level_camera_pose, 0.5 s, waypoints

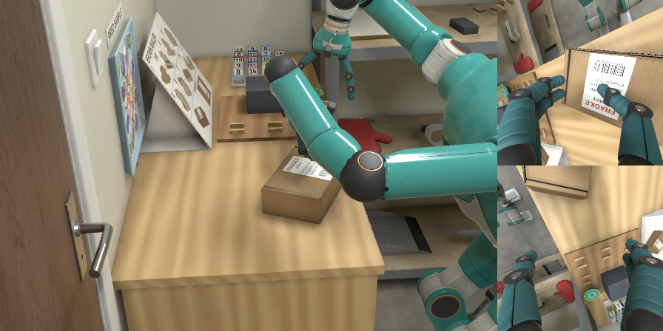R 154 613 1504, -21 98 4, -95 -22 22, 126, tips 0 -75 146, 12 75 146, -12 74 147. L 123 683 1338, 33 87 36, -28 46 -84, 49, tips 0 35 146, 12 -30 146, -12 -31 147. Base. Camera 801, -2 48 88, 100 4 0
R538653626479598504405478522126t500500500i500500500m500500500 L531671584533587536472546416049t500500500i500500500m500500500 B500500500

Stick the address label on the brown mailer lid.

Rt500499500m500499500 L520676589532587537471546416046t500498500
